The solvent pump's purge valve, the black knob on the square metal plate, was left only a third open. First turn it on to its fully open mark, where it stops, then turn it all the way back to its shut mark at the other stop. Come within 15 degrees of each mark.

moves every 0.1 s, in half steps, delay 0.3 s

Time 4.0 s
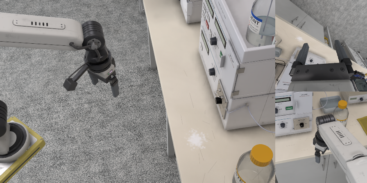C551 R464682404500600500421500562068

hold
R513510505504502496500
R529524509509504489500
R554544516516508478500
R577562521523510469500
R593574526524512461500
R604578528521514455500
R608578526515516452500
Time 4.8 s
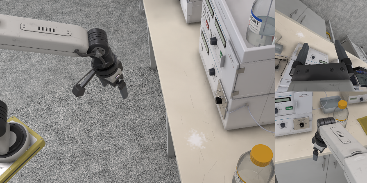C551 R472689407511599508424503565068

R609576524508518451500
R607572522505520451500
R605568522504520449500
R603562520502520447500
R599558517500520446500
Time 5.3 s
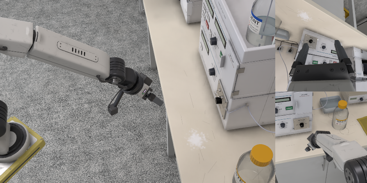C551 R499709413550585517439521576068

R594554513498520446500
R584546515496518448500
R572536512495516454500
R553524508494514462500
R537516504495512472500
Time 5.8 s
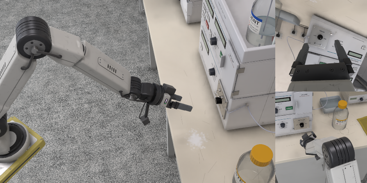C551 R523723417583556507465541584068

R519510504498506484500
R506504501499502494500
hold
hold
R517498506502500502490
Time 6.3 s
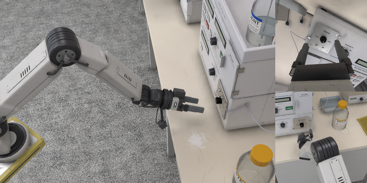C551 R535730419595529495489551585068

R536498512502502502479
R550498514504502500500
R552498514504500500493
R547498509
R537500506500500502495
R527500505
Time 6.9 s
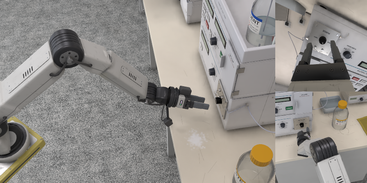C551 R542729421595529494490550586047

R516500502
R508500501
R502500500500500500465
hold
R500500500
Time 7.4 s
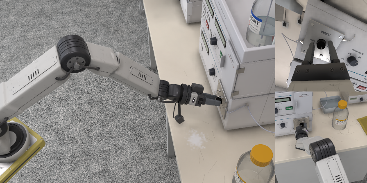C551 R551729423595530494490549586035

hold
R500500500502500500500
R500500500512500501500
R500500500527500503500
R500500500543500503500
R500500502555500506500
R500500502561500507500
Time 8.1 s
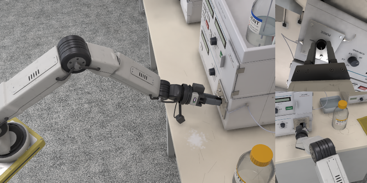C551 R551729423595531495489547588027

R500500502561500507500
R500500502561500507500
R500500502561500507500
R500500502561500507500
R500500502563500507500
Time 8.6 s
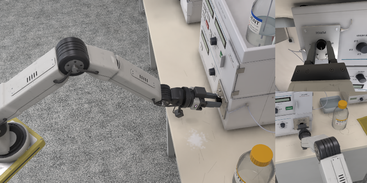C551 R551729423593534511488502599027

R500498502567500506500
R500498502569500508500
R500498502569500508500
R500498502569500508500
R500498502569500506500
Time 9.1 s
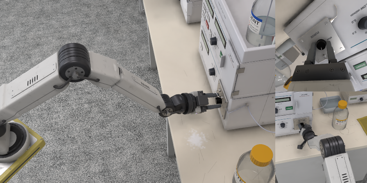C551 R551729423591529529490448585027

R500498500569500506500
R500498500567500506500
R500498500559502505500
R500498500549502505500
R500498500539500504500
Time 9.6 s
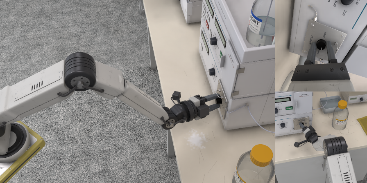C551 R551729424589514543496408539027

R500498500526500501500
hold
hold
R500500500488500497500
R500500500471500495500
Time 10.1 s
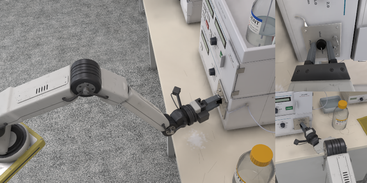C551 R551729424589500545501400500027

R500500500451500494500
R500500500437500491500
R500500500428500490500
R500500500424500490500
R500500500424500490500
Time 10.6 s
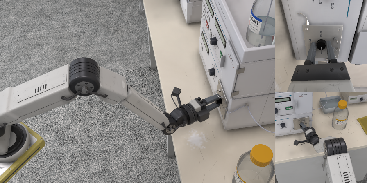C551 R551729424589506545498402517027

R500500500425500492500
R500500500427500492500
R500500500431502492500
R502500500435502493500
R500500500437502493500
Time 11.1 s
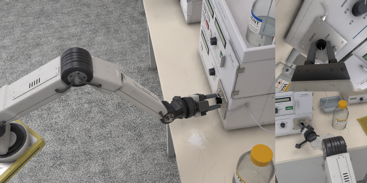C551 R551729423591525534491434574027

R500500498439502493500
R500500500439502493500
R502500498439502493500
R502498500437502493500
R502498500435502491500
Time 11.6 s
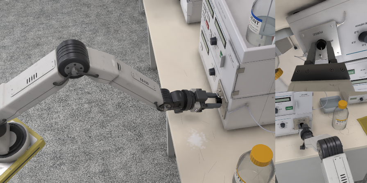C551 R551729423593534516488487598027

R502498500431500492500
R502498500426500490500
R502498500424500490500
R502498500424500490500
R502498500422500489500
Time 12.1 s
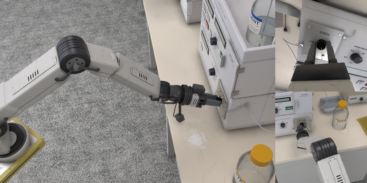C551 R551729423595531497489543589027

R502498500422500489500
R502498500426500490500
R500498500435500491500
R500498500447500492500
R500498500461500492500
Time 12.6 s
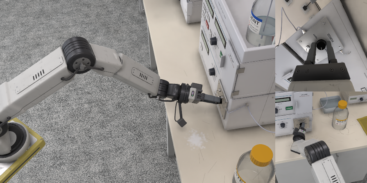C551 R551729423597517481494588548027

R500498500475500495500
R500500500488500497500
hold
hold
R500500500496498498510
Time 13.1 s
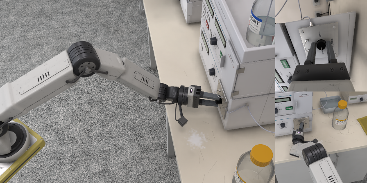C551 R551729422597501477499600501027

hold
R498500500498500498504
R484500498
R463500496500500500528
R437498493
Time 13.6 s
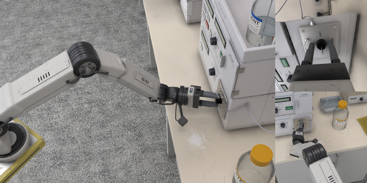C551 R551729423597500477500600499037

R416492491
R410494488
R414488490
R435488491
R457490495
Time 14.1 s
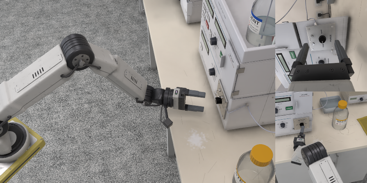C551 R536728421597500477500600498068

R480494498
R492498499
hold
hold
hold
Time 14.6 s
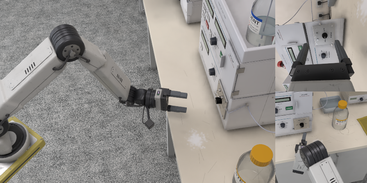C551 R524726419597499477500600499068

hold
hold
hold
hold
hold
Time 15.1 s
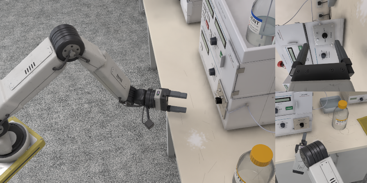C551 R524726419597499477500600499068

hold
hold
hold
hold
hold
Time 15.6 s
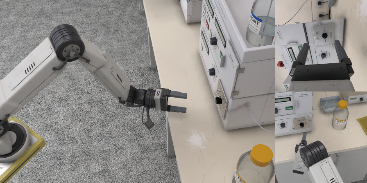C551 R524726419597499477500600499068

done
